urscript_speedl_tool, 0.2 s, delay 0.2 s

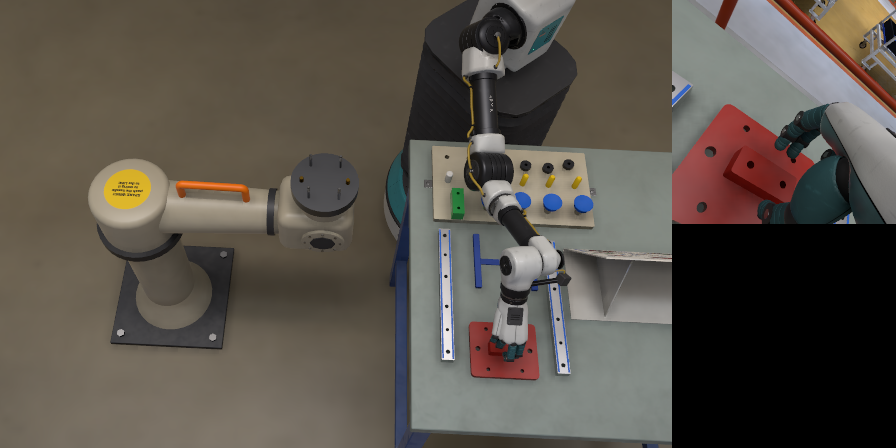R 438 1607 560, 0 100 0, -4 0 -100, 50, tips 15 14 125, 24 79 125, 7 80 125, -10 40 66, -21 39 59. Base. Camera 2524, 2 88 47, 100 -2 0

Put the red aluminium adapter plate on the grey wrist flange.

speedl(in_tool([-0.001, 0.002, 0.067, 0.00, 0.00, 0.00]), a=5)
rq_move(122)
set_thumb([0.000, 0.006, 0.000])
set_index([0.000, 0.000, 0.000])
set_middle([0.000, 0.000, 0.000])
set_ring([0.000, 0.000, 0.000])
set_little([0.000, 0.000, 0.000])
set_base([0.000, 0.000, 0.00])
